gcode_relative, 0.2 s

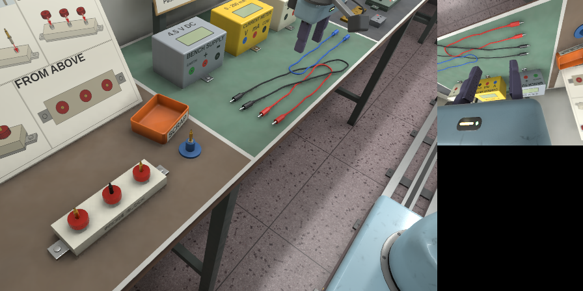R 440 -153 178, 0 0 -100, 8 100 0, 52. Camera 232 410 490, 37 -58 -72, -78 -62 11

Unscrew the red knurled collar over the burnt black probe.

G91 G1 X7.0 Y31.1 Z-4.6 A0.0 B0.0 C-14.3 S37.0
